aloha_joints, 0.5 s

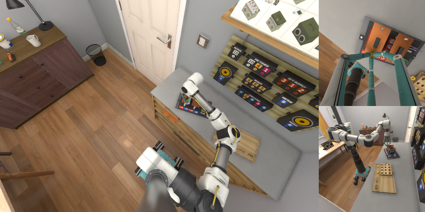R joints 74 1 -75 88 71 -103 163, 545 153 104, 0 0 -100, 17 -99 0, 9, tips 0 -11 200, 10 6 199, -10 3 200. Torso joints 363. Base. Camera 50 34 1045, 31 26 -92, 63 -77 0
[1.296, 0.019, -1.311, 1.540, 1.239, -1.805, 2.841, 0.05, 0.000, -0.011, 0.200, 0.010, 0.006, 0.199, -0.010, 0.003, 0.200, 0.363, 0.000, 0.000, 0.000]

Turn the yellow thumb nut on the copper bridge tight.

[1.367, 0.040, -1.385, 1.549, 1.322, -1.736, 1.897, 0.05, 0.000, -0.010, 0.199, 0.009, 0.005, 0.199, -0.010, 0.005, 0.200, 0.363, 0.000, 0.000, 0.000]
